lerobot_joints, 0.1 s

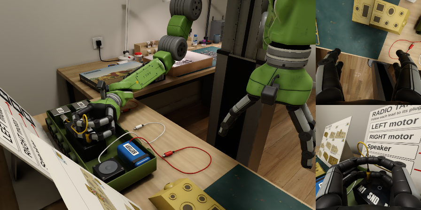R joints -15 3 13 61 122 -37 -15, 624 77 108, 72 70 0, 70 -72 -3, 0, tips 18 -6 130, 18 4 130, -18 10 128, -18 -11 129. L joints 33 -40 91 64 63 -152 138, 363 382 168, 0 0 -100, 31 -95 0, 126, tips 18 74 147, 18 -74 147, -18 -74 147, -18 74 147. Torso joints 768. Base. Camera 721 554 420, -49 -74 -46, -83 55 0
{"right_j1.pos": -15.3, "right_j2.pos": 3.0, "right_j3.pos": 12.5, "right_j4.pos": 61.1, "right_j5.pos": 122.2, "right_j6.pos": -36.5, "right_j7.pos": -15.4, "right_grip.pos": 0, "right_thumb_x.pos": 18.4, "right_thumb_y.pos": -6.5, "right_thumb_z.pos": 129.7, "right_index_x.pos": 18.4, "right_index_y.pos": 4.4, "right_index_z.pos": 129.7, "right_middle_x.pos": -18.4, "right_middle_y.pos": 10.2, "right_middle_z.pos": 128.4, "right_ring_x.pos": -18.4, "right_ring_y.pos": -10.6, "right_ring_z.pos": 128.7, "left_j1.pos": 32.9, "left_j2.pos": -40.1, "left_j3.pos": 90.8, "left_j4.pos": 63.6, "left_j5.pos": 63.2, "left_j6.pos": -151.9, "left_j7.pos": 138.4, "left_grip.pos": 100, "left_thumb_x.pos": 18.4, "left_thumb_y.pos": 74.0, "left_thumb_z.pos": 146.6, "left_index_x.pos": 18.4, "left_index_y.pos": -74.1, "left_index_z.pos": 146.5, "left_middle_x.pos": -18.4, "left_middle_y.pos": -74.1, "left_middle_z.pos": 146.5, "left_ring_x.pos": -18.4, "left_ring_y.pos": 74.1, "left_ring_z.pos": 146.5, "t1.pos": 768.2, "forward.pos": 0.0, "left.pos": 0.0, "turn_left.pos": 0.0}

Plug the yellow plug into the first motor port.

{"right_j1.pos": -15.2, "right_j2.pos": 4.5, "right_j3.pos": 10.2, "right_j4.pos": 59.4, "right_j5.pos": 125.3, "right_j6.pos": -37.6, "right_j7.pos": -18.5, "right_grip.pos": 0, "right_thumb_x.pos": 18.4, "right_thumb_y.pos": 12.6, "right_thumb_z.pos": 113.0, "right_index_x.pos": 18.4, "right_index_y.pos": -24.5, "right_index_z.pos": 103.0, "right_middle_x.pos": -18.4, "right_middle_y.pos": -17.5, "right_middle_z.pos": 105.6, "right_ring_x.pos": -18.4, "right_ring_y.pos": 17.4, "right_ring_z.pos": 105.7, "left_j1.pos": 32.8, "left_j2.pos": -39.6, "left_j3.pos": 90.7, "left_j4.pos": 63.1, "left_j5.pos": 63.2, "left_j6.pos": -151.9, "left_j7.pos": 138.5, "left_grip.pos": 100, "left_thumb_x.pos": 18.4, "left_thumb_y.pos": 74.0, "left_thumb_z.pos": 146.6, "left_index_x.pos": 18.4, "left_index_y.pos": -74.1, "left_index_z.pos": 146.5, "left_middle_x.pos": -18.4, "left_middle_y.pos": -74.1, "left_middle_z.pos": 146.5, "left_ring_x.pos": -18.4, "left_ring_y.pos": 74.1, "left_ring_z.pos": 146.5, "t1.pos": 767.7, "forward.pos": 0.1, "left.pos": 0.0, "turn_left.pos": 0.0}
